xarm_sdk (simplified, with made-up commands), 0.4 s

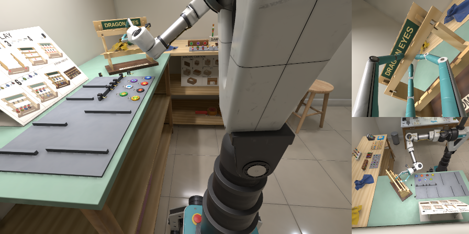R 495 -758 1019, 53 -85 0, 0 1 -100, 29, tips 0 -26 200, 17 10 198, -14 10 198. Base. Camera 118 256 1143, 10 -81 -58, -99 -9 -5
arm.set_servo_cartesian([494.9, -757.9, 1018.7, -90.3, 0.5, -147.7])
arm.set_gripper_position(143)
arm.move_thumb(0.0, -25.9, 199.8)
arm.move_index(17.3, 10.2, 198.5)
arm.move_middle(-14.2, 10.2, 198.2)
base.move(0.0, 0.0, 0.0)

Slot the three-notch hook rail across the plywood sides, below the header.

arm.set_servo_cartesian([495.2, -758.1, 1009.7, -90.3, 0.5, -147.8])
arm.set_gripper_position(68)
arm.move_thumb(0.0, -14.5, 196.8)
arm.move_index(18.0, 4.9, 198.1)
arm.move_middle(-13.5, 1.3, 196.6)
base.move(0.1, 0.1, 0.0)
